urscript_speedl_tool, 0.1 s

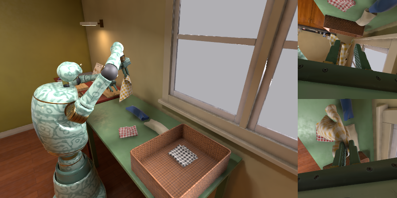R -169 357 1184, 25 95 18, 76 -31 57, 9. L -322 558 1378, 55 43 -71, 79 0 61, 34. Base. Camera 819, 0 43 90, 100 0 0

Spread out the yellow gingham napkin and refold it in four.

speedl(in_tool([0.000, 0.000, 0.000, 0.00, 0.00, 0.00]), a=5) # right
rq_move(241) # right
speedl(in_tool([0.000, 0.000, 0.000, 0.00, 0.00, 0.00]), a=5) # left
rq_move(177) # left
set_base([-0.001, 0.039, 0.00])
